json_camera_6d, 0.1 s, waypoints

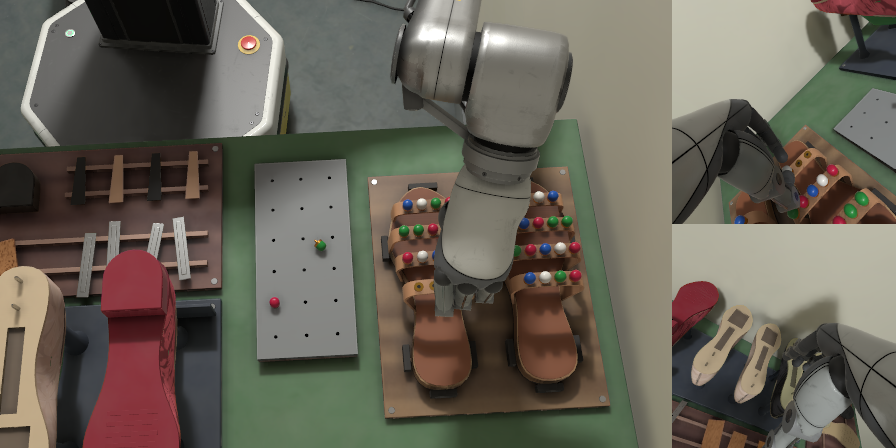R -398 -48 604, 1 37 93, -9 93 -36, 104, tips 9 -10 133, 25 112 135, 7 113 135, -11 113 131. L 115 57 783, 0 43 90, 21 -88 42, 4, tips 17 -36 122, 18 -65 124, 7 -48 74, -11 -45 65. Base. Camera 839, -2 -37 -93
{"right": {"position": [-0.398, -0.048, 0.604], "rotation": [0.996, 0.074, -0.044, -0.085, 0.928, -0.363], "gripper": 0.104, "thumb": [0.009, -0.010, 0.133], "index": [0.025, 0.112, 0.135], "middle": [0.007, 0.113, 0.135], "ring": [-0.011, 0.113, 0.131]}, "left": {"position": [0.115, 0.057, 0.783], "rotation": [-0.978, -0.185, 0.093, 0.207, -0.882, 0.422], "gripper": 0.004, "thumb": [0.017, -0.036, 0.122], "index": [0.018, -0.065, 0.124], "middle": [0.007, -0.048, 0.074], "ring": [-0.011, -0.045, 0.065]}, "base": [0.000, 0.000, 0.000]}

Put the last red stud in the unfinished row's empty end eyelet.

{"right": {"position": [-0.398, -0.049, 0.604], "rotation": [0.996, 0.074, -0.045, -0.085, 0.927, -0.364], "gripper": 0.104, "thumb": [0.009, -0.010, 0.133], "index": [0.025, 0.112, 0.135], "middle": [0.007, 0.113, 0.135], "ring": [-0.011, 0.113, 0.131]}, "left": {"position": [0.073, 0.057, 0.783], "rotation": [-0.979, -0.183, 0.095, 0.206, -0.880, 0.427], "gripper": 0.008, "thumb": [0.017, -0.033, 0.122], "index": [0.018, -0.069, 0.124], "middle": [0.006, -0.046, 0.079], "ring": [-0.011, -0.044, 0.070]}, "base": [0.000, 0.000, 0.000]}
